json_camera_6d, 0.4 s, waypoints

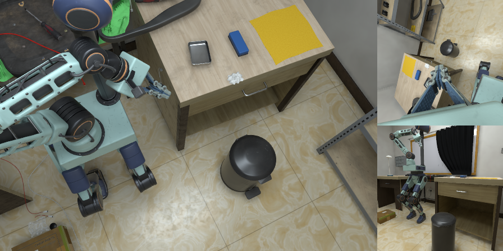R -74 -97 962, 54 22 81, -49 87 9, 0. Camera 2010, 5 -36 -93
{"arm": {"position": [-0.074, -0.097, 0.962], "rotation": [0.688, 0.443, -0.575, -0.486, 0.870, 0.088], "gripper": 0.000}}

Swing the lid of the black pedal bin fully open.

{"arm": {"position": [-0.005, -0.068, 1.015], "rotation": [0.589, 0.497, -0.637, -0.571, 0.814, 0.107], "gripper": 0.000}}
